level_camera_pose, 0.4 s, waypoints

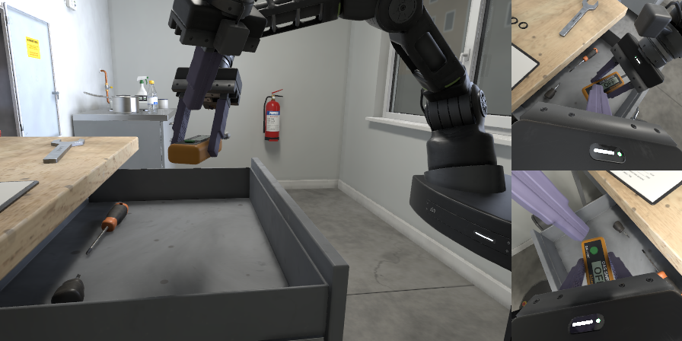R -98 90 550, -11 81 -57, -98 0 19, 52. L -92 12 516, -37 81 46, 78 0 63, 0. Camera 282, 0 23 97, 100 -2 0
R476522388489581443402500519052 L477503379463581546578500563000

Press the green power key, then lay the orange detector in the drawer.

R475522388489581443402500519042 L476507380463581546578500563000
